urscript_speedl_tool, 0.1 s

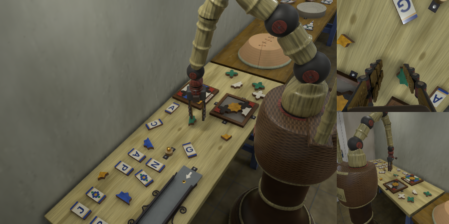R 65 1017 1095, 1 100 1, -99 1 11, 47. Base. Camera 1963, -6 67 74, 100 8 0

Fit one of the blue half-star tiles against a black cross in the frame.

speedl(in_tool([0.086, 0.260, -0.002, 0.00, -0.01, -0.47]), a=5)
rq_move(164)
set_base([0.000, 0.000, 0.00])
